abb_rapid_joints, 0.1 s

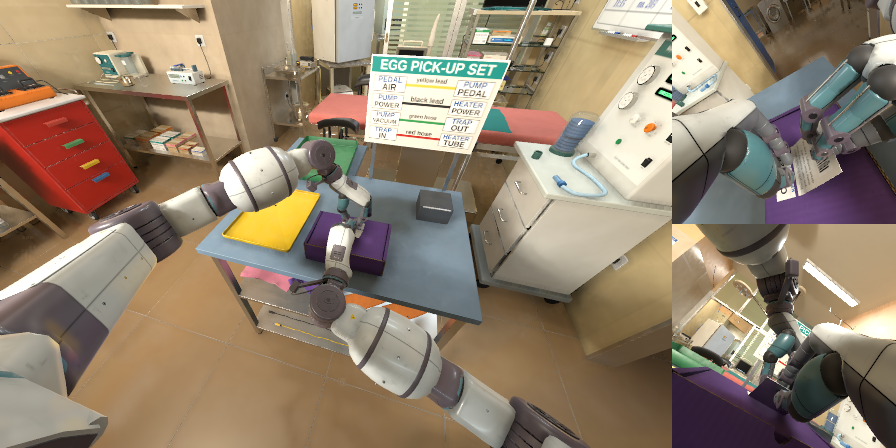R joints 53 16 -72 108 -60 -77 80, 677 128 118, 86 -3 -50, 50 0 86, 0, tips 22 47 152, 29 64 154, 6 64 154. L joints 80 40 -60 88 90 -69 -43, 748 125 100, -1 1 -100, -17 99 2, 4, tips 21 -45 153, 30 -70 154, 6 -70 154. Torso joints 488. Base. Head 16 44. Camera 189 22 636, 69 20 -69, 28 -96 0
T_ROB_R: MoveAbsJ [52.6,15.7,-72.1,107.7,-59.9,-77.2,79.6], vmax, fine, tool0;
T_ROB_R: g_MoveTo 0.0;
T_ROB_R: Set_thumb [21.5,47.4,152.1];
T_ROB_R: Set_index [29.0,63.9,154.0];
T_ROB_R: Set_middle [6.1,64.3,154.0];
T_ROB_L: MoveAbsJ [80.4,40.4,-60.4,88.0,90.4,-69.4,-43.4], vmax, fine, tool0;
T_ROB_L: g_MoveTo 4.2;
T_ROB_L: Set_thumb [21.2,-45.3,152.7];
T_ROB_L: Set_index [30.2,-69.7,154.0];
T_ROB_L: Set_middle [5.9,-70.2,153.8];
Set_torso [487.6];
Set_base [0.0,0.0,0.0];
Set_head [16.1,44.0];

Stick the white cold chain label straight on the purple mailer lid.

T_ROB_R: MoveAbsJ [52.8,15.6,-71.9,107.8,-59.7,-77.2,79.3], vmax, fine, tool0;
T_ROB_R: g_MoveTo 0.3;
T_ROB_R: Set_thumb [21.5,49.4,152.1];
T_ROB_R: Set_index [29.0,61.9,154.0];
T_ROB_R: Set_middle [6.1,63.3,154.0];
T_ROB_L: MoveAbsJ [80.0,40.3,-60.5,87.6,90.2,-69.1,-43.8], vmax, fine, tool0;
T_ROB_L: g_MoveTo 4.8;
T_ROB_L: Set_thumb [22.1,-45.3,153.0];
T_ROB_L: Set_index [30.6,-71.4,154.4];
T_ROB_L: Set_middle [5.9,-70.6,154.2];
Set_base [0.0,0.1,0.0];
